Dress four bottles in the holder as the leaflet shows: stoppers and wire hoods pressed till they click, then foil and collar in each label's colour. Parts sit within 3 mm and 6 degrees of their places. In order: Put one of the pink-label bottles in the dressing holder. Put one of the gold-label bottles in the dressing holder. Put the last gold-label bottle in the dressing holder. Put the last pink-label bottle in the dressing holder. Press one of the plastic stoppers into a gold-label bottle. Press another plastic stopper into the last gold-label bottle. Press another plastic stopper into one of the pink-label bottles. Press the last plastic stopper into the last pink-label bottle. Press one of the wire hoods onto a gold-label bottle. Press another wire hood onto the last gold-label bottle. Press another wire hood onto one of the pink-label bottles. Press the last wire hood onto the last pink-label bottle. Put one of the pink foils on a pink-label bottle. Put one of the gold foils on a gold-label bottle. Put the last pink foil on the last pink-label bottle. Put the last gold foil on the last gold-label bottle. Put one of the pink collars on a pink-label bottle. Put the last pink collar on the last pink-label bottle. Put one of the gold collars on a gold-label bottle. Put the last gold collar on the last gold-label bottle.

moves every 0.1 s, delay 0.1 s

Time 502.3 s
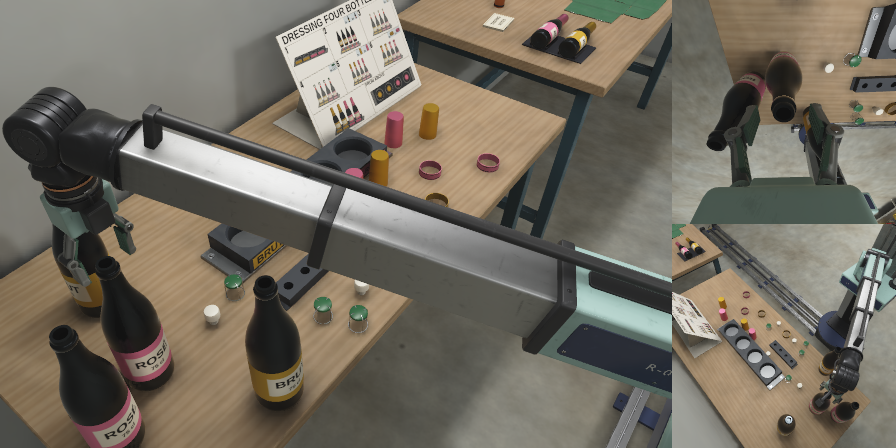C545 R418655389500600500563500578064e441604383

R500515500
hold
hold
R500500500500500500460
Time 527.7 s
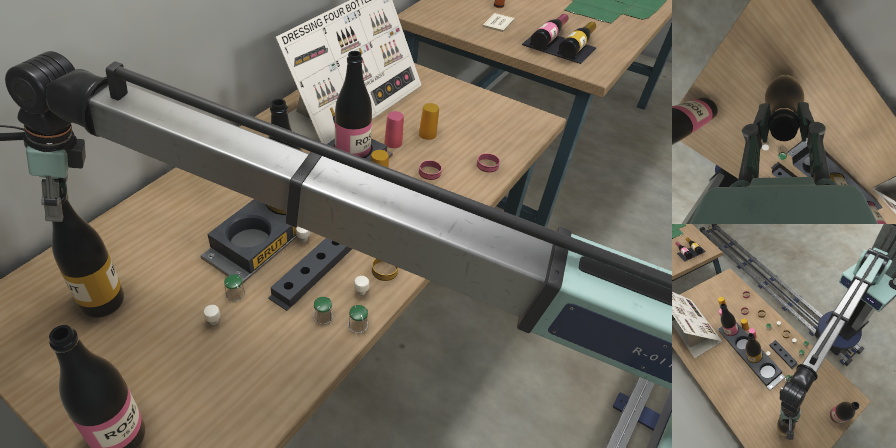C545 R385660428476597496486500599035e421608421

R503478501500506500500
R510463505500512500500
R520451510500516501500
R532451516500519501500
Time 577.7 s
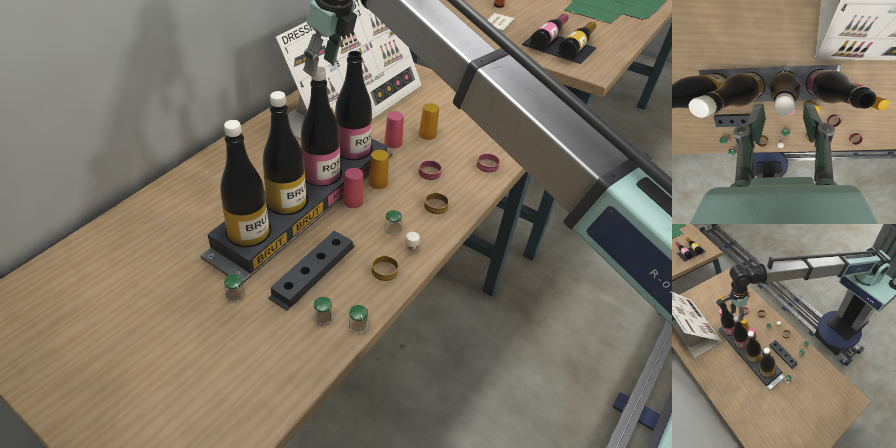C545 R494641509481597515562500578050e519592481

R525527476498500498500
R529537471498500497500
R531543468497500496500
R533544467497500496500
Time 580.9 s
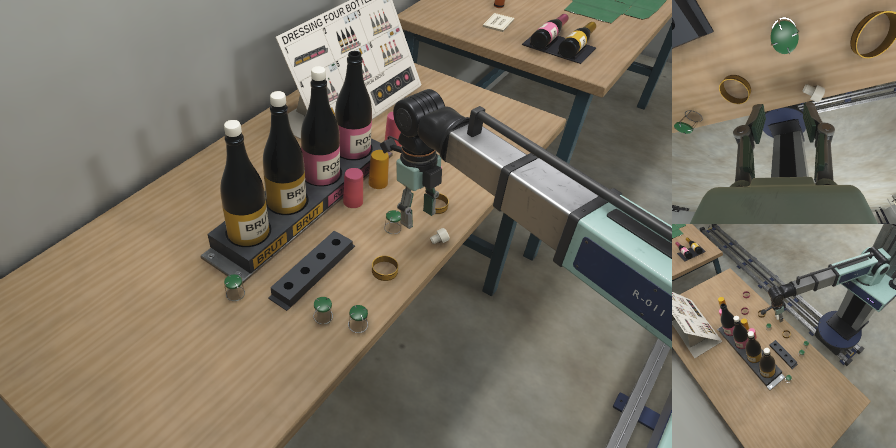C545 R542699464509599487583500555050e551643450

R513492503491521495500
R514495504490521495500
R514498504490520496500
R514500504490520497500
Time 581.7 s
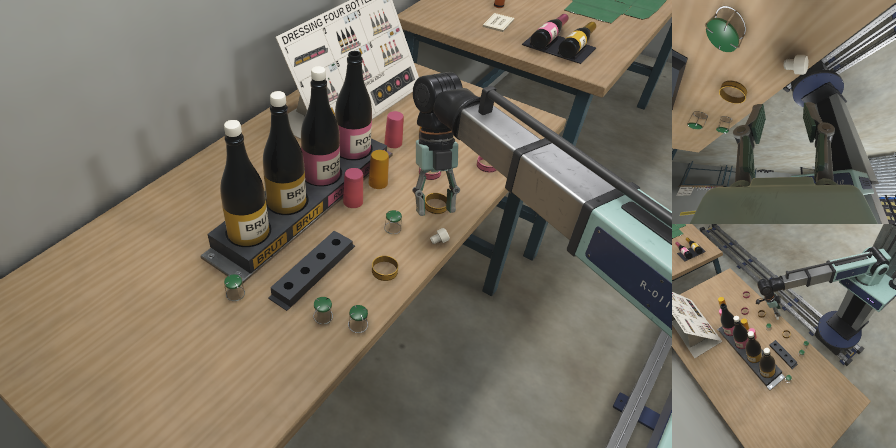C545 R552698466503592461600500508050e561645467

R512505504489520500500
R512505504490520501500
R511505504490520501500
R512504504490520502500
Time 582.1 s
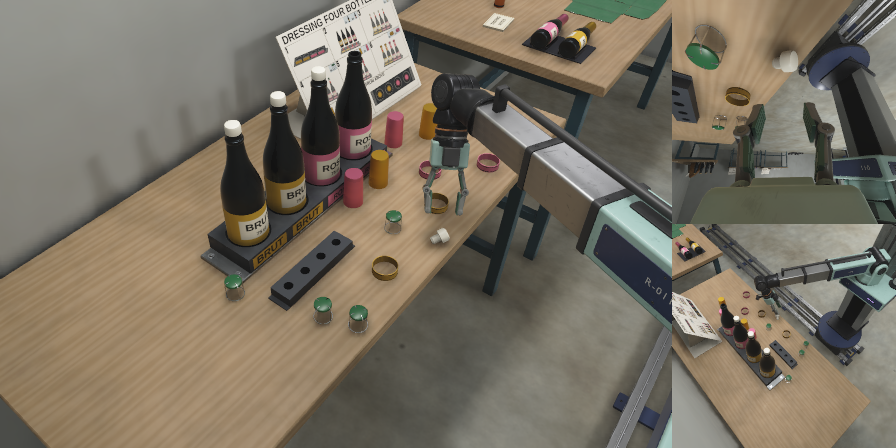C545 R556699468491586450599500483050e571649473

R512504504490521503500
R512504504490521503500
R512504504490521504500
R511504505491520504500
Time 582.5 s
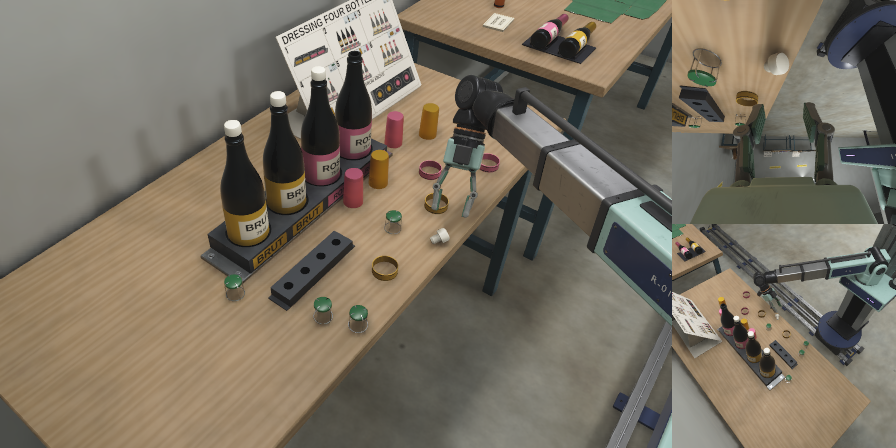C545 R560701469475579444591500459050e582654477

R512505505491520505500
R511507505491520506500
R511508504492521506500
R510509504492521507500
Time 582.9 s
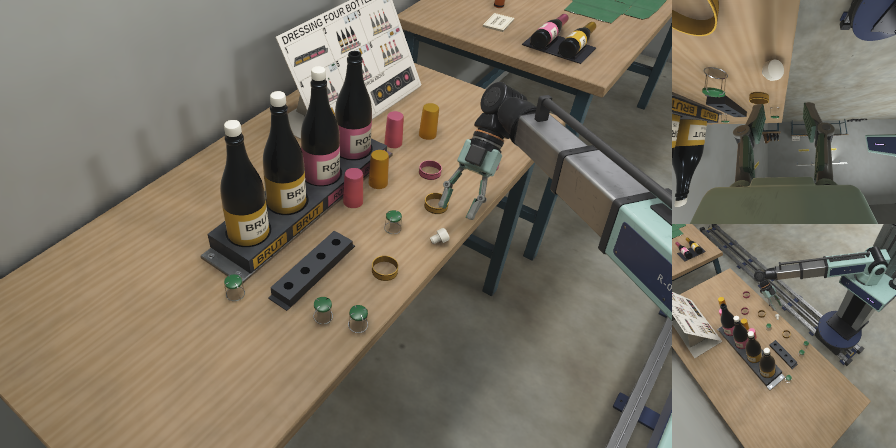C545 R564703471456570444578500438050e595660478

R509510504493521507500
R508512504493520508500
R507513504494520508500
R505515503494520508500
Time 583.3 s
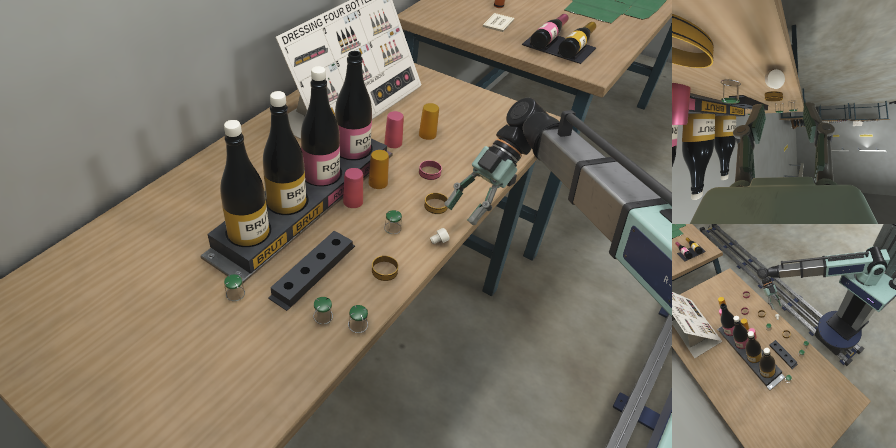C545 R567707472437561452560500420050e607668475

R504515503495520508500
R502515502496518508500
R501513502497515506500
R500510501498510504500
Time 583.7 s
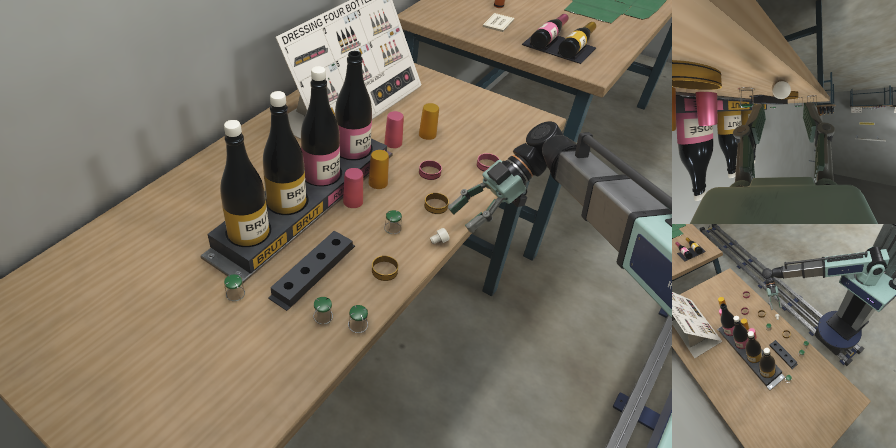C545 R568712473422552465541500409050e615676469

R500506501499506502500
hold
hold
hold
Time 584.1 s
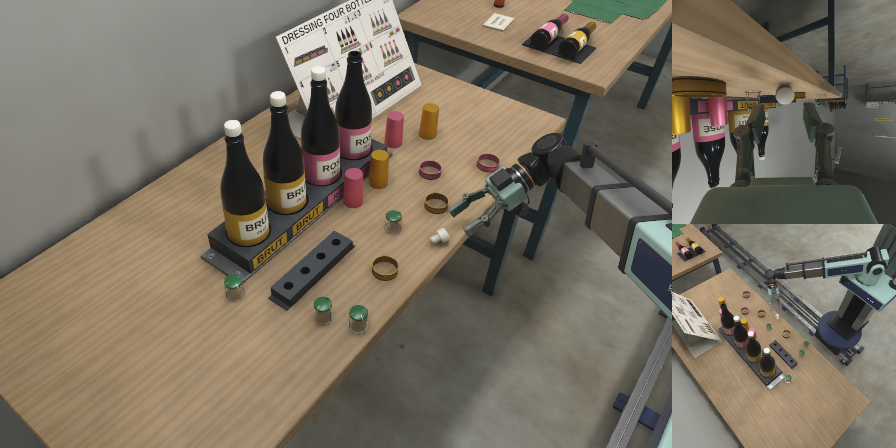C545 R568714473420550468537500407050e616679467

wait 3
R494505497500501500500
R488511494
R483515491500502501500
R482515492
R483513492
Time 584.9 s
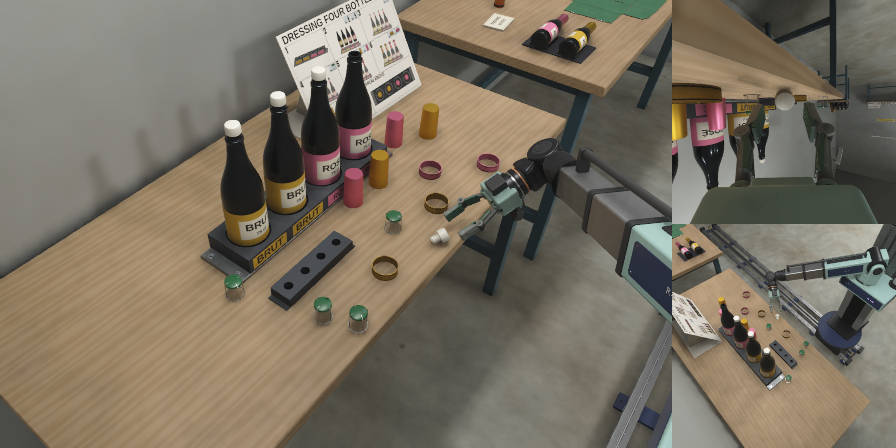C545 R564717471419550470535500406050e613682464

R485510494
R491506496
hold
hold
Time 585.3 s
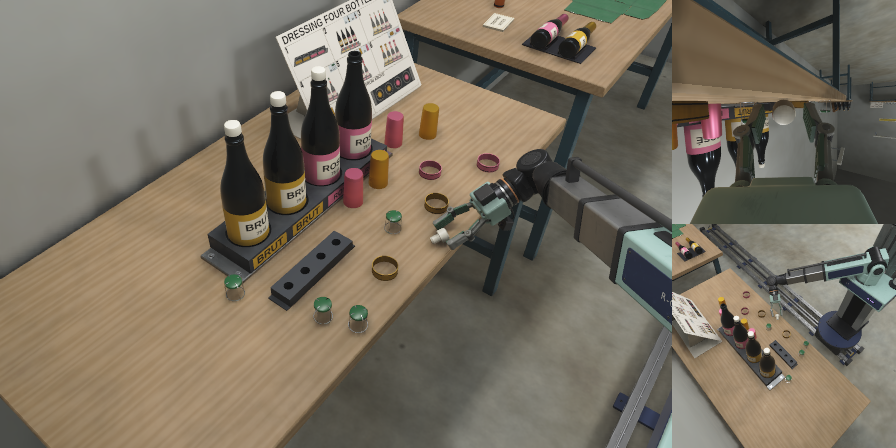C545 R559720469418550470535500406050e609685463

R500500500500500499468
hold
hold
hold
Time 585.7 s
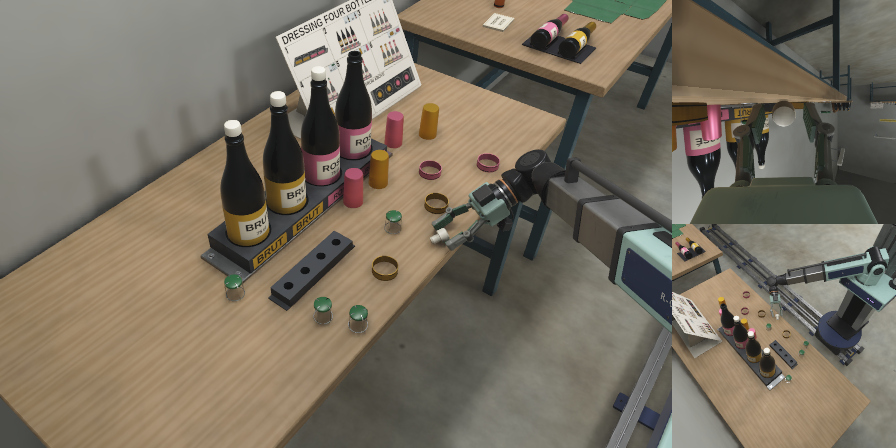C545 R559720469419550470535500406050e609684463

hold
hold
hold
hold
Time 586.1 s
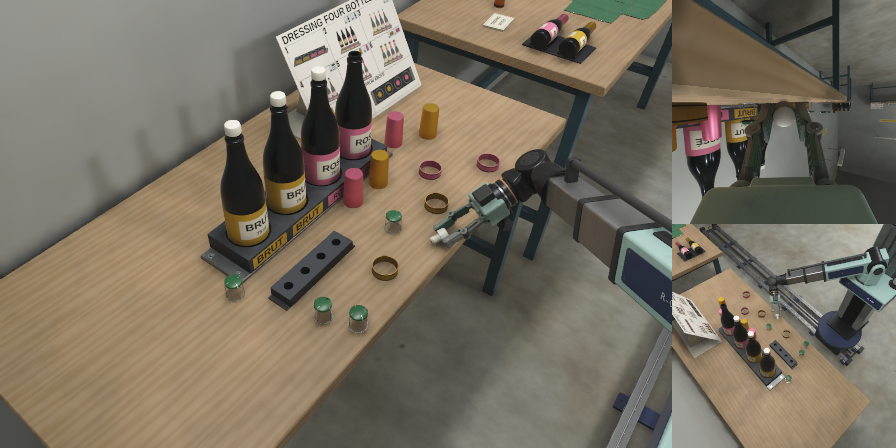C545 R559720469419550470535500406028e609684463

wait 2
R500489500
R500476500501499499500
R500459500502495495500
R499447501504490492500
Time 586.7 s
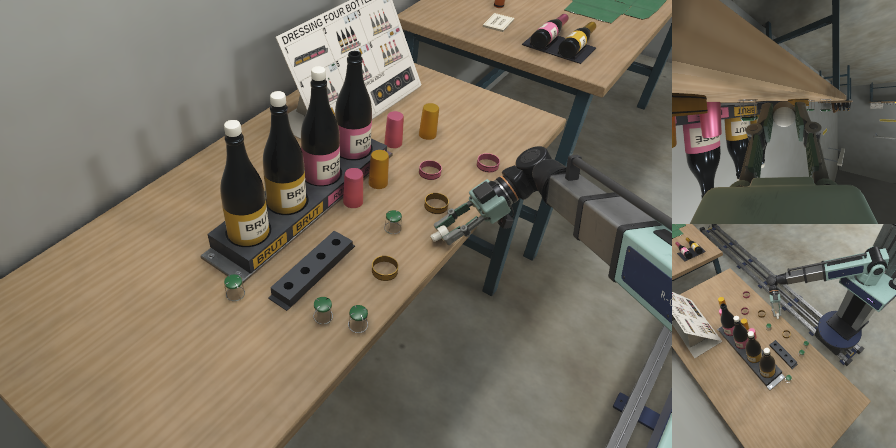C545 R559716469420551470535500406028e608677463

R498440503505486489500
R496438506507484487500
R493440509508483487500
R491443512508483487500
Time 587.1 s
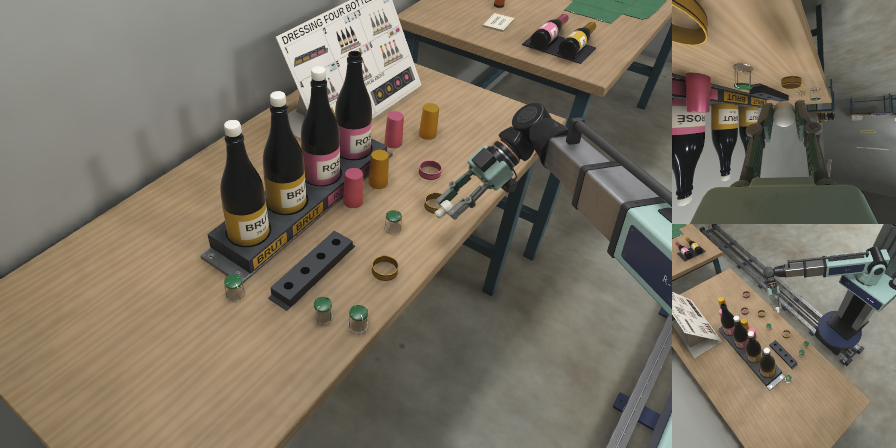C545 R558695470433564462550501413028e600653469

R489446516508483487500
R486449519509483488500
R484453522510483488500
R482456525511483489500
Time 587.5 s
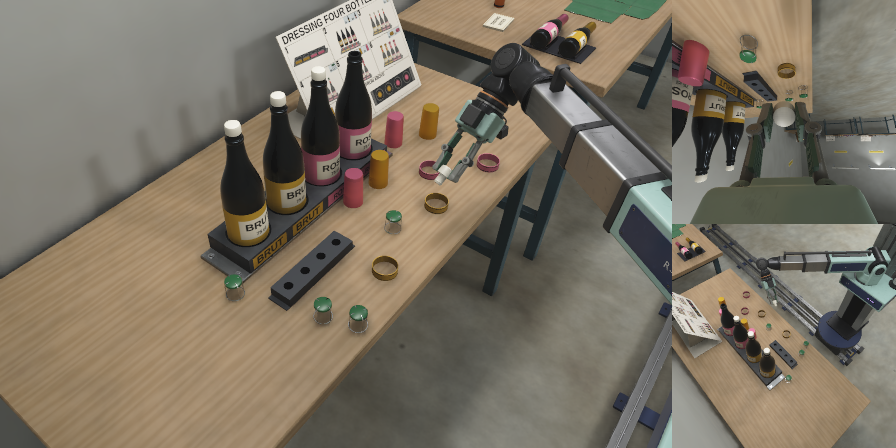C545 R554676476453577458567500426028e586631477

R480459527512483490500
R478462530512483490500
R476465531513483491500
R475468534513483491500
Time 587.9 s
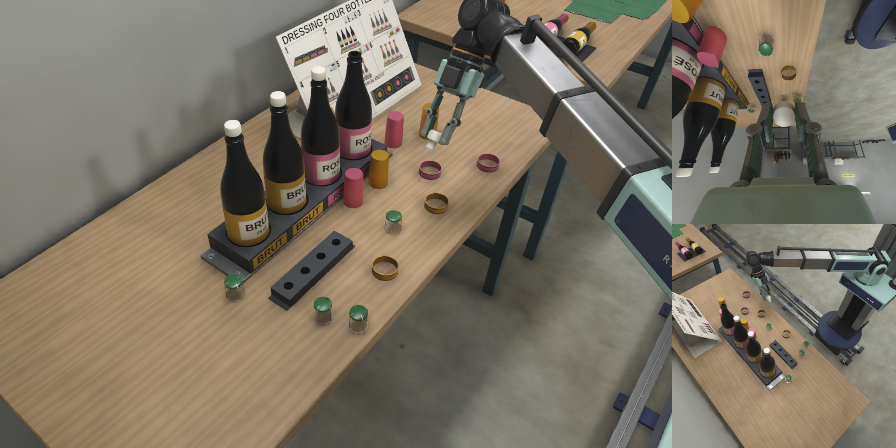C545 R547662486472588462581500441028e570614486

R474471535514483492500
R473473537514483493500
R472476538515483493500
R471476540515483494500
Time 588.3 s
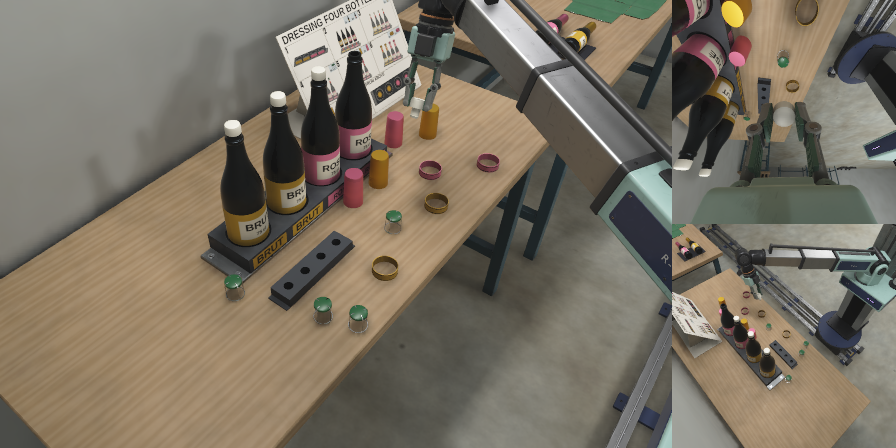C545 R538652498488595473591500459028e554601492

R469477541515483495500
R468477542515483496500
R468476543516483497500
R467476544516483498500
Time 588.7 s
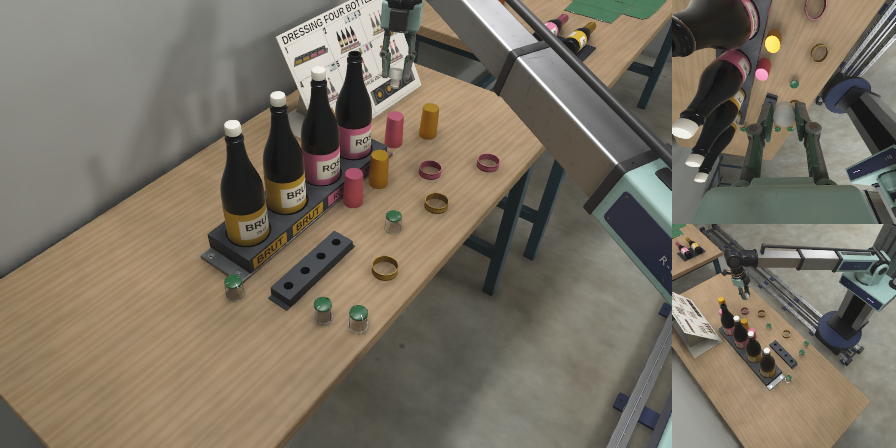C545 R527644513498599489598500479028e539592498

R467476545516484498500
R466477544515485499500
R470485538513487500500
R477495530511489500500
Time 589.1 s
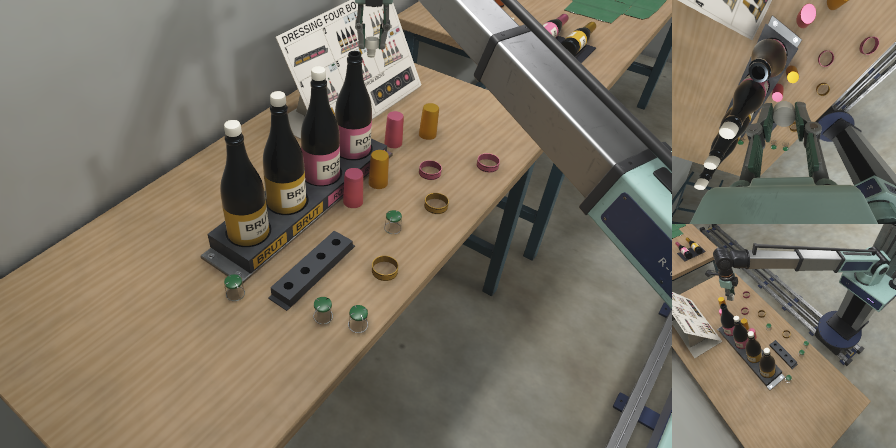C545 R516635528500600507600500498028e527585504

R485508519508492500500
R492515510506494501500
R497513504
hold
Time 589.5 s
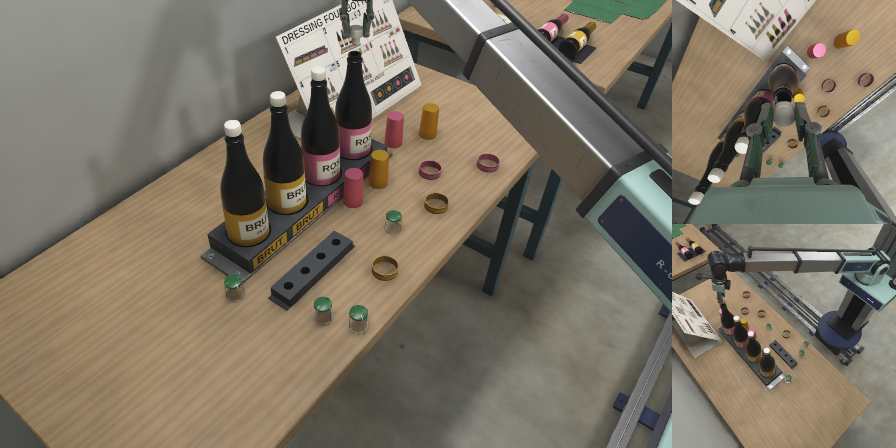C545 R511638535499599516600500508028e524588505

hold
hold
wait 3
R500509500
R500518500
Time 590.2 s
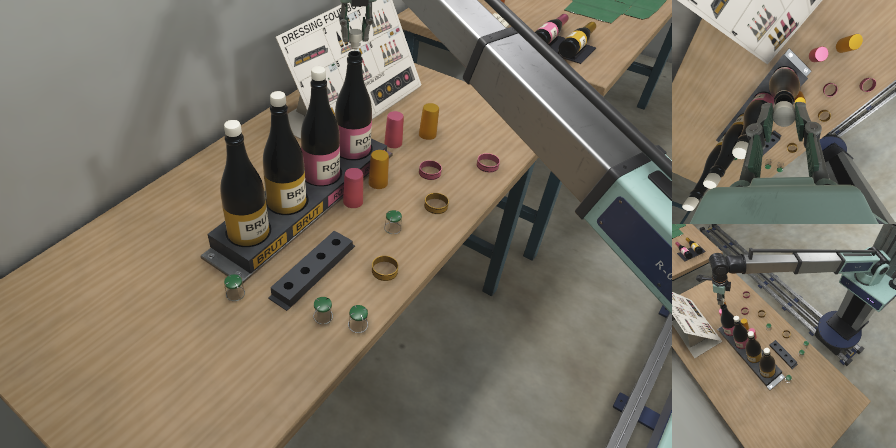C545 R511639535498599517600500509028e524589505

R500525500
R500524500
R500520500
R500517501
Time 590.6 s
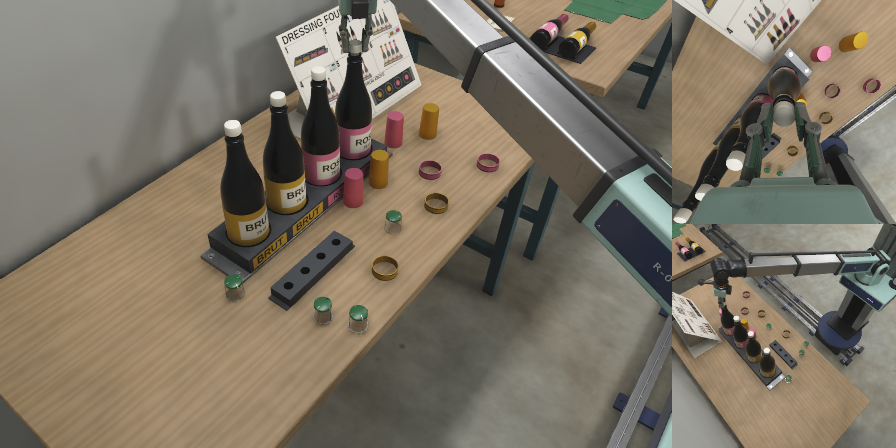C545 R511647535498599517600500509028e524596505

R500514501500500499500
hold
hold
hold
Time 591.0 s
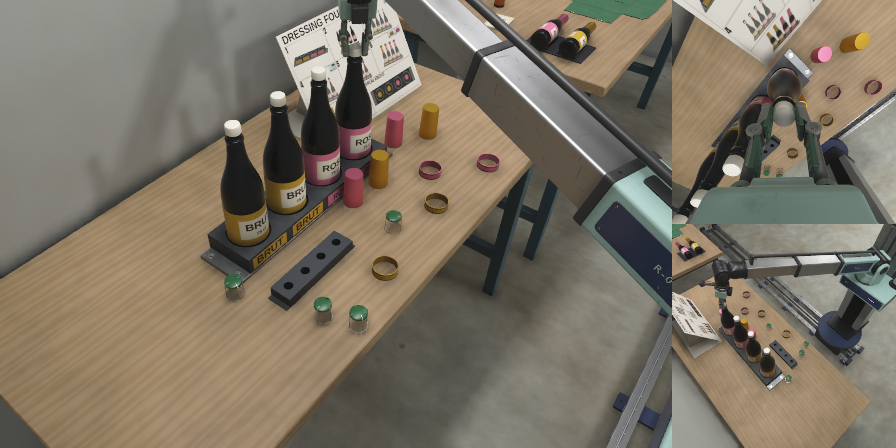C545 R511647535499598518600500509028e524597505

R500508501
R500504501
R501500500
R501498500
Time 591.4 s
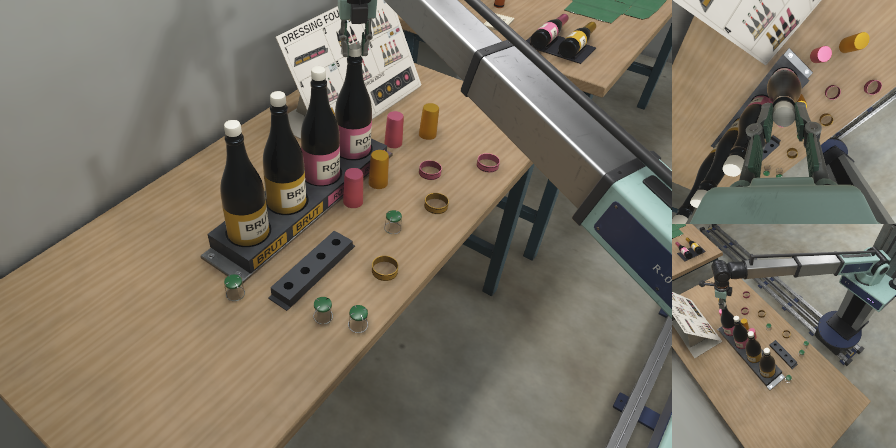C545 R511647535499598518600500509028e524596504

R501497500
hold
hold
R500497500500500500516
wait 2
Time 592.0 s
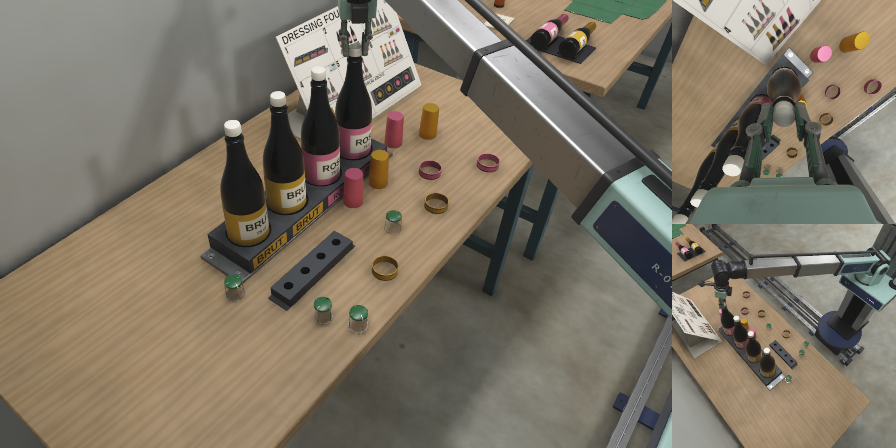C545 R511647535499598517600500509028e524596504

hold
hold
hold
hold
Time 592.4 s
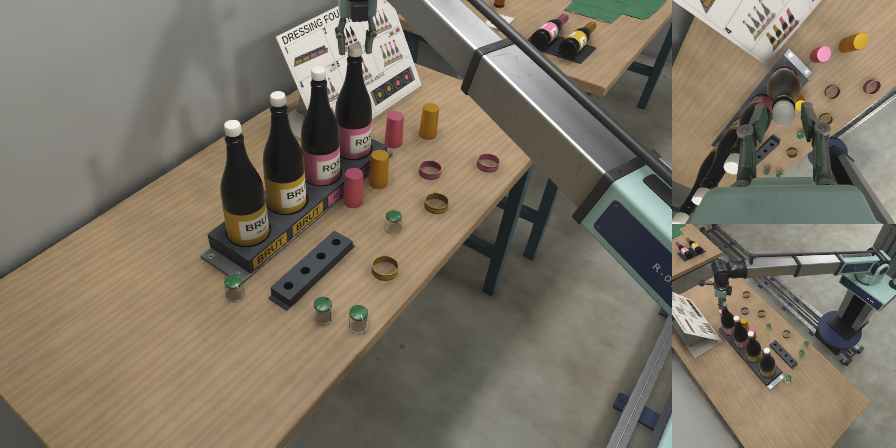C545 R511646535499598517600500509044e524595504

hold
R500490499500499500514
R500480497500498500500
R500479489499497500500
R500488480499496500500
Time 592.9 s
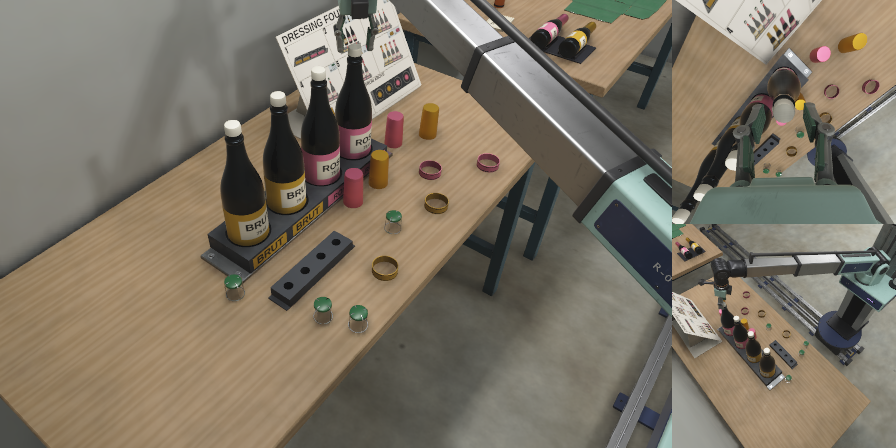C545 R511642535498598517599500510058e524591504

R500505467499493500500
R500519456499491500500
R500529447498489500500
R499533443497487499500
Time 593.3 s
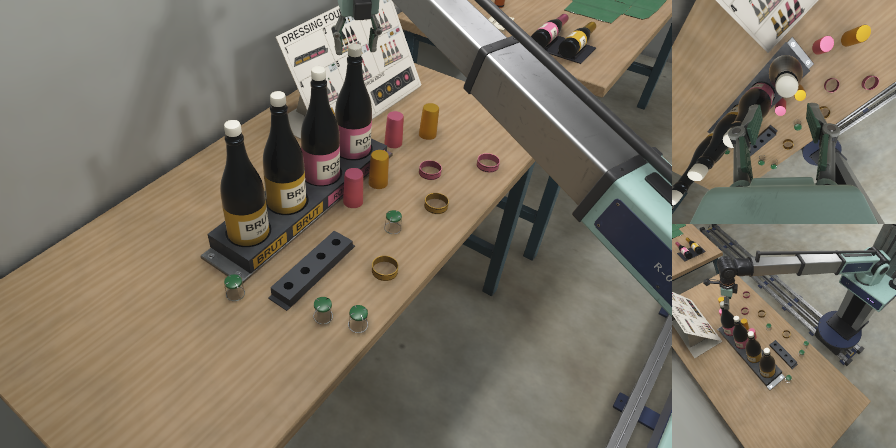C545 R511644523497599516598500519058e526595491

R500533440497486499500
R500534440497486499500
R500534440497485499500
R500534441498485499500
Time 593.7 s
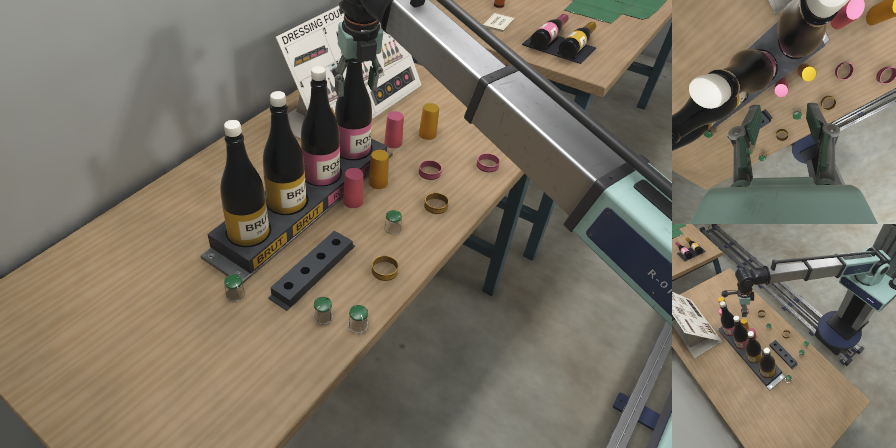C545 R510656502496599512594500535058e527606473

R500534441498485499500
R500534440497485499500
R500533440497484499500
R500533440497484498500
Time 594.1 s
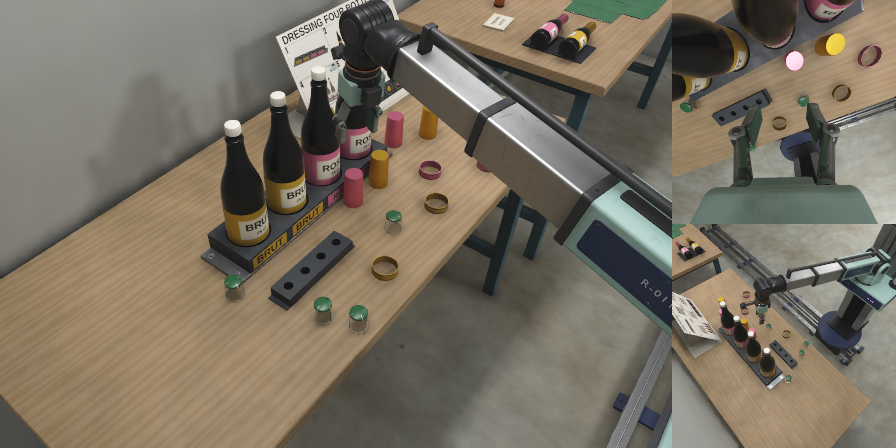C545 R510668481495599509586500552058e529616455

R500534440497484498500
R499534440498484498500
R500534441498485498500
R500534441498485498500
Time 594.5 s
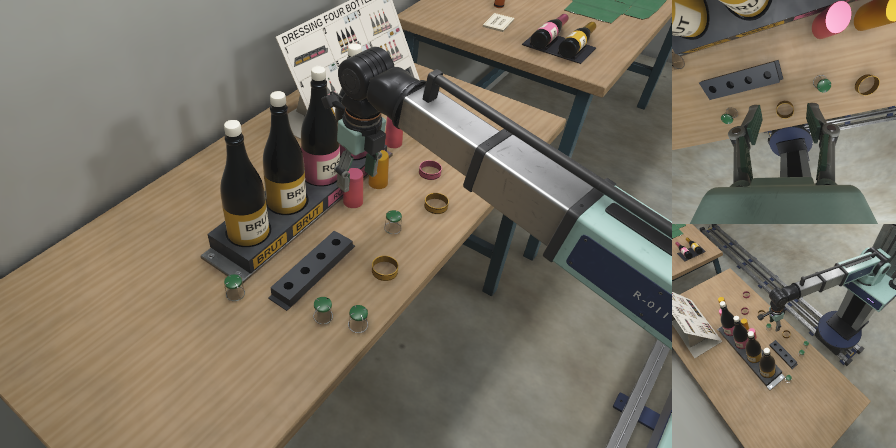C545 R510680460496600505574499567058e529627437

R500534441498485498500
R500533440498485498500
R500533440498486498500
R500533441498487499500
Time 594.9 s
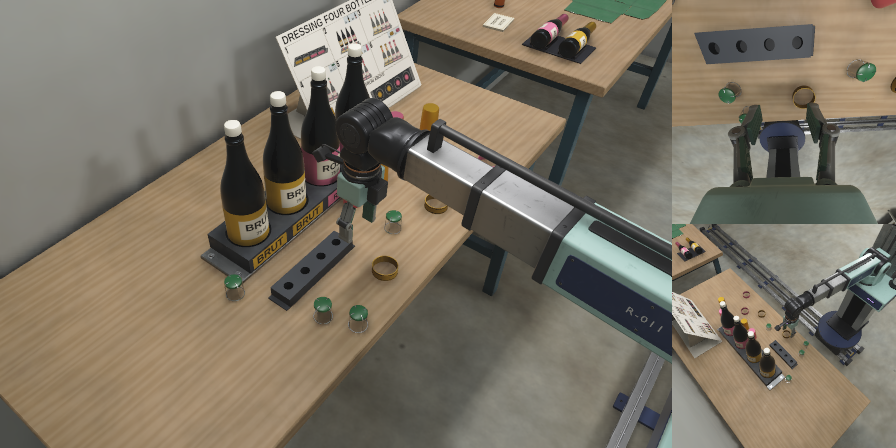C545 R510692439498600503561499580058e530637419

R500532444498488499500
R500529448498489499500
R500523459499492499500
R500516471499494499500
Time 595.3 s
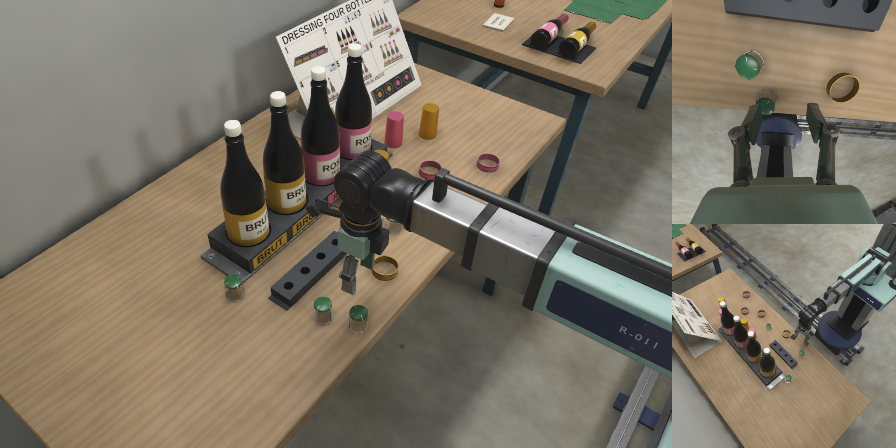C545 R510703420499600501548500587058e531646403

R501509484
R500504493
hold
hold
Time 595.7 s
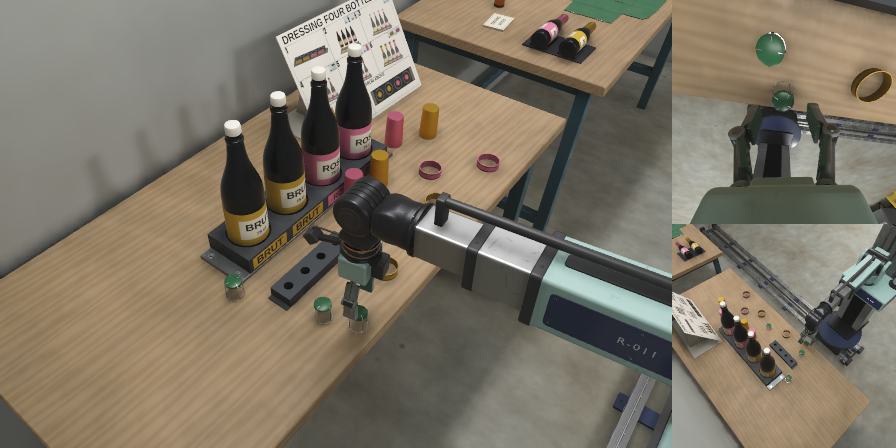C545 R510706414500600500545500589058e531648400

hold
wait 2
R500507500
R500515500
R500523500
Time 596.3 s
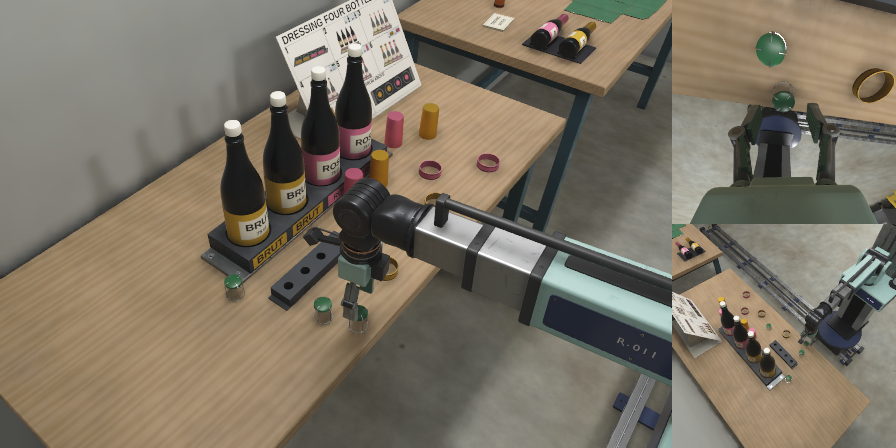C545 R510708414500600500545500589058e531649400

R500526499
R500522500
R500517500
R500510500
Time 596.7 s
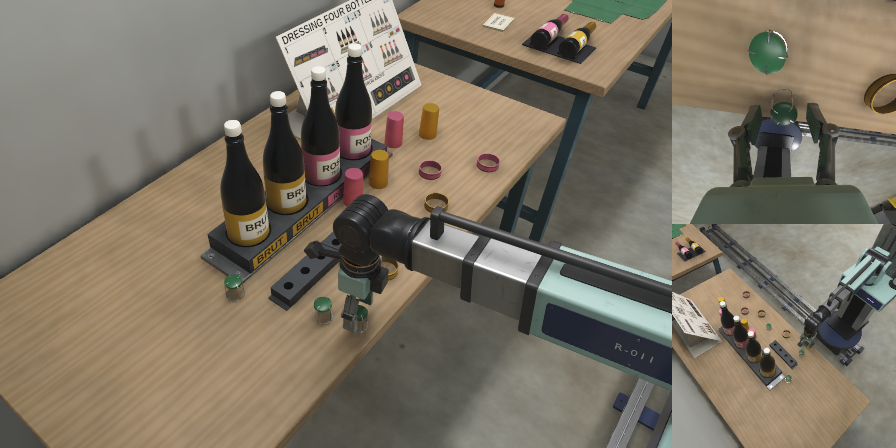C545 R510716414500600500545500589058e530656400

hold
hold
R500500500500500500466
hold
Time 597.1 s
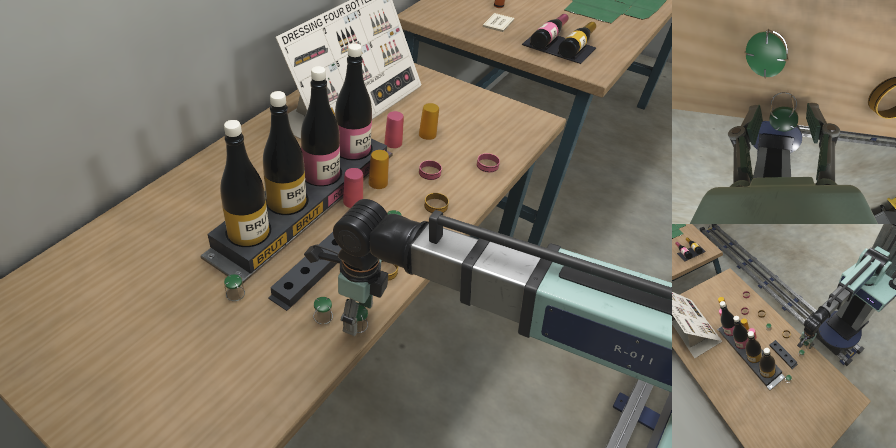C545 R510717414500600500545500589057e530657400

hold
hold
hold
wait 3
R501488500
